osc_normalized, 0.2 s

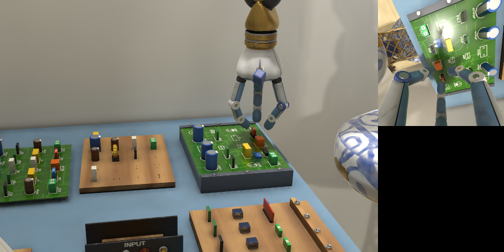R 361 -78 82, -1 0 -100, 72 -69 -1, 32, tips 0 -25 146, 20 12 146, -20 12 146. Base. Camera 604 848 455, -11 -92 -38, -99 11 1

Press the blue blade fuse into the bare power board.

[0.002, 0.100, 0.001, -0.008, -0.009, -0.605, 0.50, 0.000, 0.000, 0.000, 0.007, 0.000, -0.001, -0.006, 0.000, -0.001, 0.000, 0.000, 0.000]
